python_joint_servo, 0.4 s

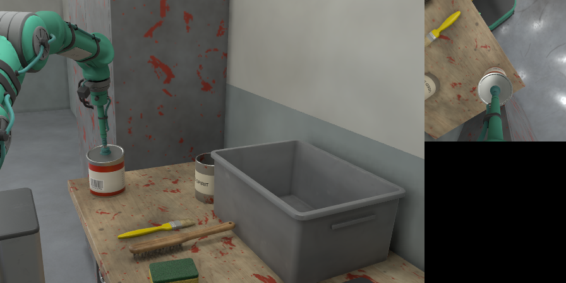R joints 32 19 24 62 -21 77 -29, 619 -348 1023, 15 -9 -99, 43 90 -2, 0. Torso joints 528. Camera -597 -91 1468, 85 -43 -31, -44 -90 3
arm.servo_j([0.559, 0.330, 0.421, 1.083, -0.374, 1.344, -0.498])
arm.gripper.move(0.000)
torso.move(0.528)

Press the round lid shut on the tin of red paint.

arm.servo_j([0.559, 0.519, 0.312, 0.936, -0.470, 1.595, -0.596])
